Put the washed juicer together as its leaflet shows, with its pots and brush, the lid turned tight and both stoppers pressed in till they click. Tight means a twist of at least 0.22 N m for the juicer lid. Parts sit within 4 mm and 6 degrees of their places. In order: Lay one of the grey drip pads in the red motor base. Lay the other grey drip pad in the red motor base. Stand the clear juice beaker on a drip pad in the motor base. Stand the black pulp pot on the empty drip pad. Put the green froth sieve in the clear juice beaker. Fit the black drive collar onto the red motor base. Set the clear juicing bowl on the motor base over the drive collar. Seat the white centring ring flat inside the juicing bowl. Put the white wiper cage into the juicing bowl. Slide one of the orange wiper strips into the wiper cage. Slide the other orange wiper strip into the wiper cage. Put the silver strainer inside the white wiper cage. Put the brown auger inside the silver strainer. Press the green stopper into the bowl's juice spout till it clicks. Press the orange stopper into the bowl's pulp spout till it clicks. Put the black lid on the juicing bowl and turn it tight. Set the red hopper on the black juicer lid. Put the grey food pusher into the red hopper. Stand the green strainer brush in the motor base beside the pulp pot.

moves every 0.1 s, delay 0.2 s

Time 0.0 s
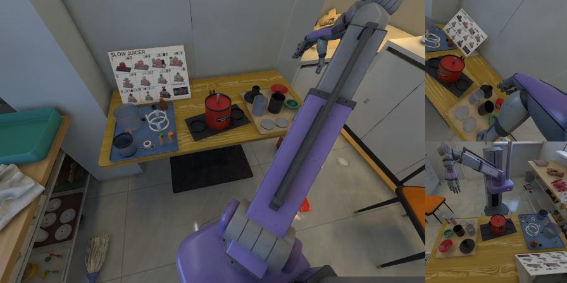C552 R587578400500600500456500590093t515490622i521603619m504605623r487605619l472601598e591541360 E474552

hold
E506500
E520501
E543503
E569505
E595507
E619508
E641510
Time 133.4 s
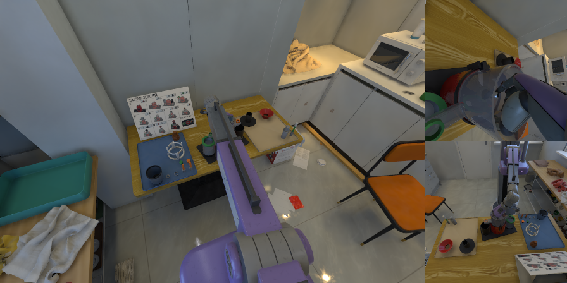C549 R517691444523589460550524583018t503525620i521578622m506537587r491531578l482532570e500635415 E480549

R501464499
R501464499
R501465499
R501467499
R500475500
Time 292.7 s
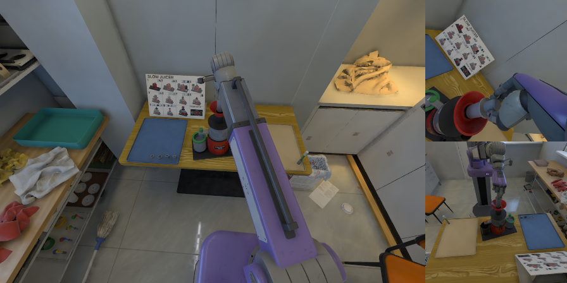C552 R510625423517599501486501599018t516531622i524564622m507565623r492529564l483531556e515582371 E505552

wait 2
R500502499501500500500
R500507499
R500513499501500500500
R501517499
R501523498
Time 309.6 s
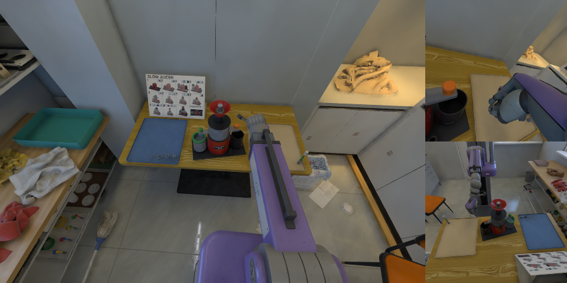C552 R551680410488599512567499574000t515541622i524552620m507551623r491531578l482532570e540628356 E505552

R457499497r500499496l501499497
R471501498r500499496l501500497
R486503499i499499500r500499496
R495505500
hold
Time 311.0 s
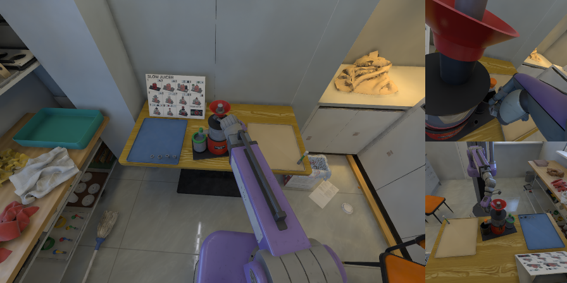C552 R529681409487598512567500574000t515541621i523551620m507551623r492530571l483531564e524629355 E505552

hold
R520501497501504500500
R539503495500507500500t500499500i501504501m500504500r499500501l500501502
R555504493500510500500t500490501i502512503m501513501r499501503l500501504
R559504493500511500500t500484501i501518503m501517501l500501504
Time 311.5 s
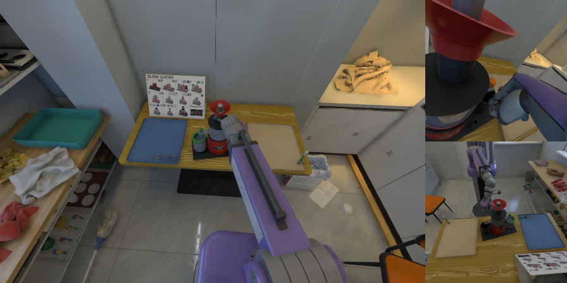C552 R533681408488598513569499572000t515541621i523551620m507551623r492530571l483531564e529630355 E505552

R560504492500512500500t500485501i500515502m499516500r500501503l500501504
R561504492500512500500t500491500i499509500r500501503
R560504492500512499500l500501502
R561505491500512499500m500501500r500500502l500501502
R561505490500512499500r500500501
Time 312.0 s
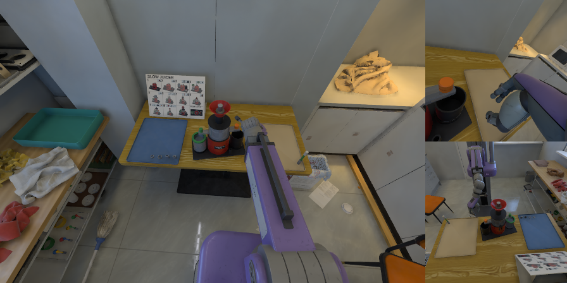C552 R561684405489598515581500558030t515525622i524570623m506571623r491531577l482532568e548631354 E505552

R560504490500512500500
R560504489500512499500
R560505488500512499500
R560505487499512499500
R559504486499512500500
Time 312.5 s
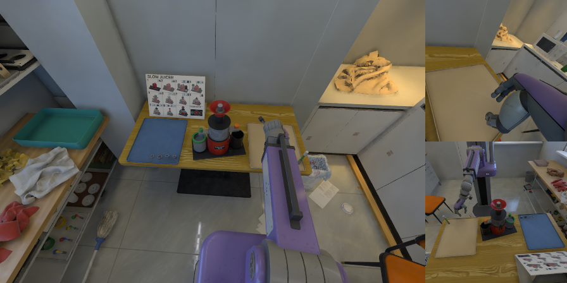C552 R590686401492598516591500541032t515524622i524571623m506571623r491531578l482533570e567634353 E505552

R559504486500512499500
R559504485500512499500
R557504486500511499500
R553504487500510500500
R540506490500508499500
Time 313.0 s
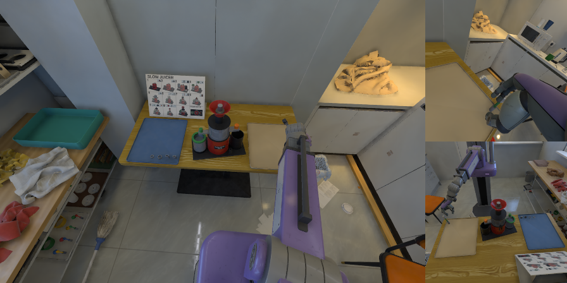C552 R619689395495598517597501523032t515524622i524571623m506571623r491531578l482533570e587636353 E505552

R525508494500506499500
R511508497
R503507499
hold
R500501500
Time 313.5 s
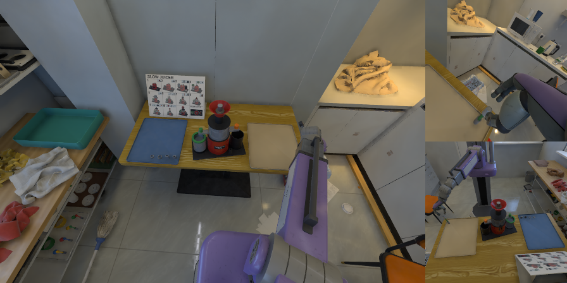C552 R633692391497598518599500513032t515524622i524571623m506571623r491531578l482533570e596639353 E505552

hold
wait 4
R499499499
hold
hold
hold
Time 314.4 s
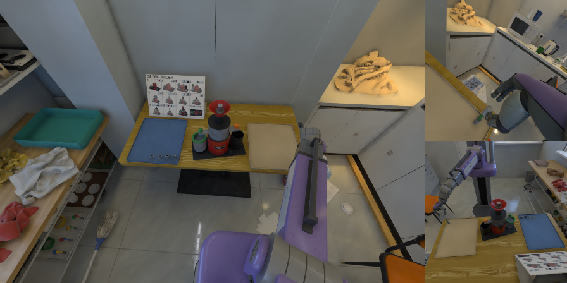C552 R633693391498598518599500513032t515524622i524571623m506571623r491531578l482533570e596639353 E505552

R499508500
R499515500499499500500
R499519500
R500516499
R500512499
R500508499
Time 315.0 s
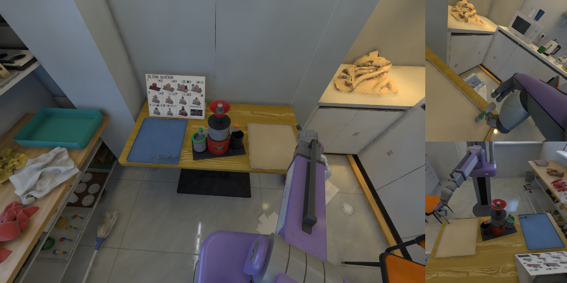C552 R632699391498599517599500514032t515524622i524571623m506571623r491531578l482533570e596644354 E505552

hold
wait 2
Rt500502500m500498500l500500501
Rt500506500i500496500m500494500
hold
Rt500505500i500496500m500494500
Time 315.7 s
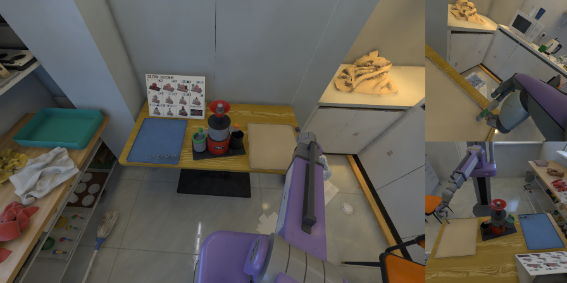C552 R632701391498599517599500514030t515525622i524571623m506570623r491531578l482533570e596646354 E505552

Rt500505500i500496500m500494500
Rt500504500i500496500m500494500
Rt500504500i500496500m500494500
Rt500504500i500496500m500494500
Rt500500499i500496499m500499499
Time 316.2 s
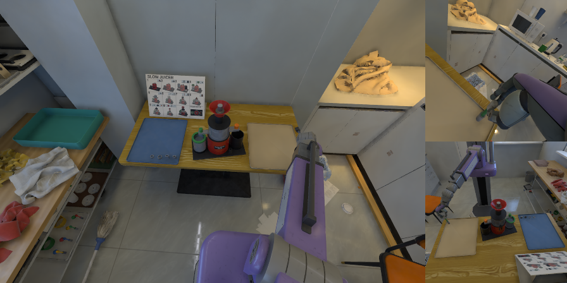C552 R632701391498599517599500514014t515533622i524564623m506560623r491531578l481533570e596646354 E505552

Rt500499499i500496499m500500499
hold
Rt500505499i499502501m500497499
Rt501510497i499501500m500494498r500499497l501499498
Rt501514496i499498500m499492498r500499496l502499496
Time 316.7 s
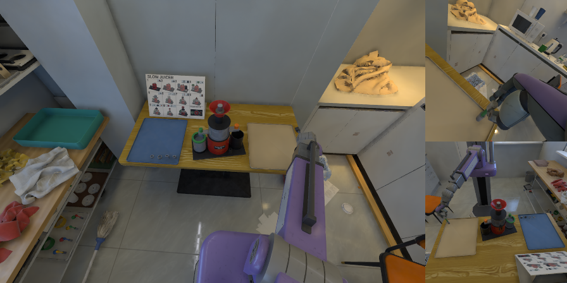C552 R632701391498599517599500514013t515532622i524560622m506559623r491531578l481533570e596646354 E505552

Ri499495499m499493497r500499496
Rm499493497r500499496l502500496
Ri499494499m500492497r500499496l501499496
Rm500493497r500499496l501499496
Rr500499496l501499496
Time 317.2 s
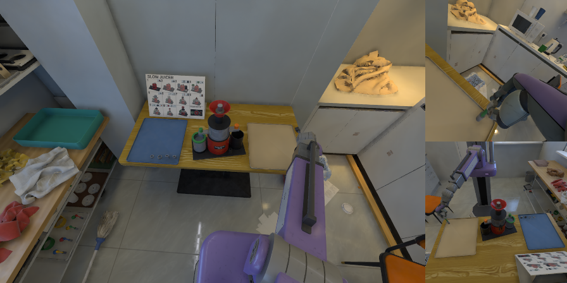C552 R632701391498599517599500514009t516535622i523561623m506557623r492530574l483532565e596646354 E505552

Rt500511496r500499496l501500496
R500493500t500510496i500496499m500494497r500499496
R500482500t500509497i500497499m500495498r500499496l500500498
R500471499t499508497r500500496l500500498
R500467499i499498499r500500496
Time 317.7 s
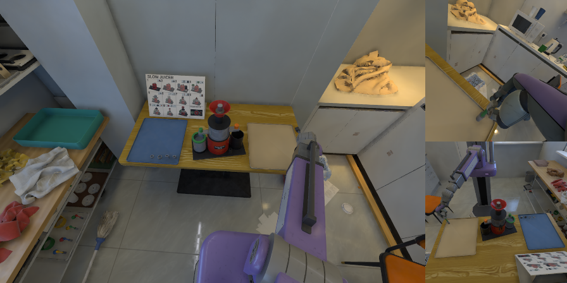C552 R632700391498599517599500514009t516535622i524560622m506557623r492528568l484531559e596644354 E505552

R493467501500499500500
R479468505500496500500t500507498
R463475510500493500500r500501498l500500501
R451486513500490500500m500495498
R444494515501489500500
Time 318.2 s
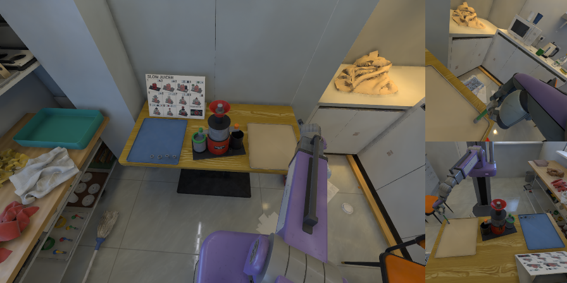C552 R627685393497599516599500517010t515534622i523561622m506557623r492528565l483531557e590632353 E505552

R441497514501489501500l501500502
R441497514500488501500i500498500
R441497514500488501500t499507498
R441497513500488501500
R440497512500488501500
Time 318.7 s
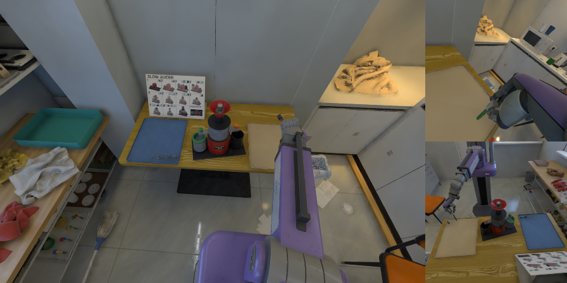C552 R600682399495599516594500535010t515534622i523561622m507557623r492529565l483531557e570630354 E505552

R440497511500488501500
R440498510500488501500
R440498508500488501500
R440497507500488501500
R440497507500488501500
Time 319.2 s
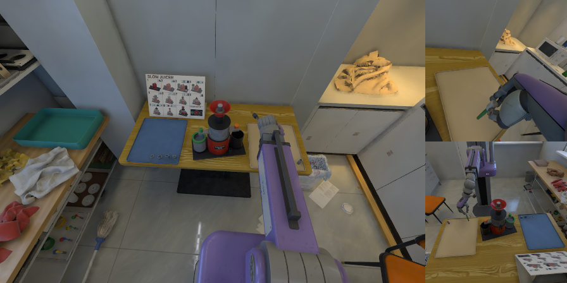C552 R571681405492599514585500552010t515534622i523561622m507557623r492529565l483531557e550629355 E505552

R440497506500488501500
R441497505500488501500
R443497505501489501500
R451498505501490501500
R464500504500493501500
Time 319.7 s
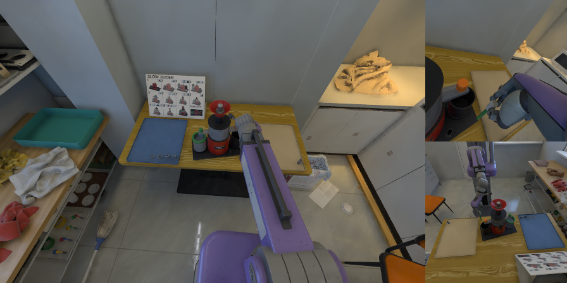C552 R542680407489599512574500568010t515534622i523561622m507557623r492529565l483531557e531628355 E505552

R479502502500495501500
R491504500
R499504499
hold
hold
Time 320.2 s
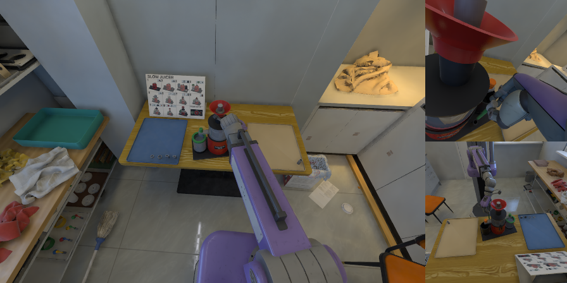C552 R529681409487599511567500574010t515534622i523561622m507557623r492529565l483531557e524629356 E505552

hold
hold
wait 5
R501502498
R501506497
R501512497
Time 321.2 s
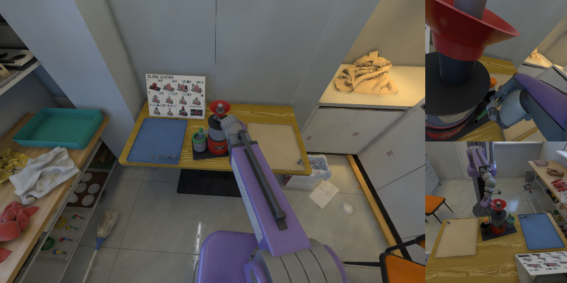C552 R529681409487599511567500574010t515534622i523561622m507557623r492529565l483531557e525629355 E505552

R501517499
R501516500
R501513500t500506498i500499500m499494497r499500499
R501514499
R501518499
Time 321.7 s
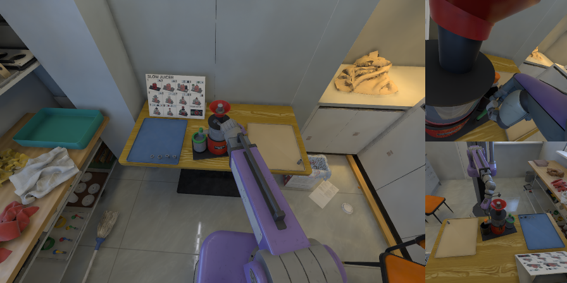C552 R529688408487599511567500574010t515534622i524561622m506557623r492529565l483531557e525635355 E505552

R501522499
R501521499
R501517499
R501511499
R501506499
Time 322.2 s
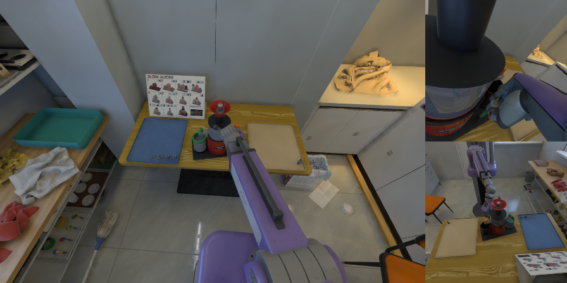C552 R529698408487599511567500574010t515534622i524561623m506557623r492529565l483530558e525643355 E505552

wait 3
Rt500503499m500498499r500500499l500500501
Rt500501500i500499500m500501500r500500499l500500499
Rt500499500i500501500r500500499l501500500
Rr499500500l501500500
Rt500499500i500502500m500501500r500500501
Rt500499500i500502500m500502500r500500501
Rt500495500i500505500m500506500l500500501
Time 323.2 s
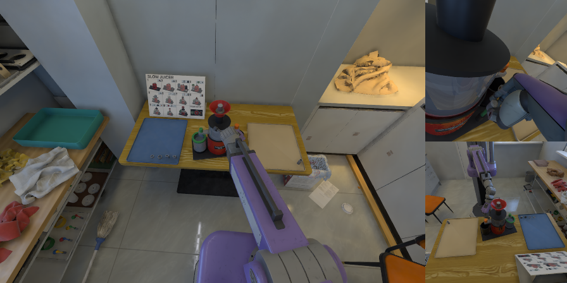C552 R529700408487599511567500574012t515532622i524562623m506558623r492529565l483530557e525644356 E505552

Rt500494500i500506500m500509500r500501504l500501505
Rt500496500i500504500r499501506l500500505
Rl500501509
Rr500501503l500501505
Rr500501503l500501504
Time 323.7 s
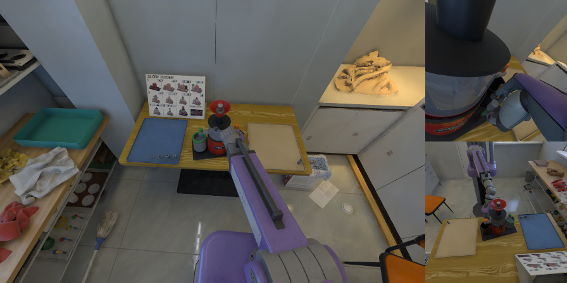C552 R529700408487599511567500574025t515527622i524568623m506567623r492530571l483531562e525644356 E505552

Rr500501503
Rr500501503l500501502
Rl500501502
Rr500500502l500501502
Rl500500503
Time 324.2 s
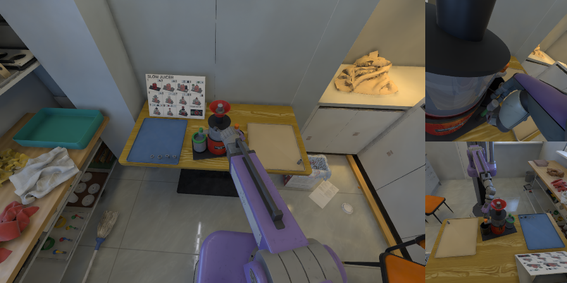C552 R529700408487599511567500574026t515527622i524568623m506568623r492531576l482532567e525644356 E505552

R501497500t500499500i500501500m501502500l500500503
R501485500t500495500i500505500m501505500l500500502
R504472500499500499500t500492500i500508500m500508500
R516463499498496498500t500492500i500508500m500508500
R530462500498492497500
R541463501498489496500
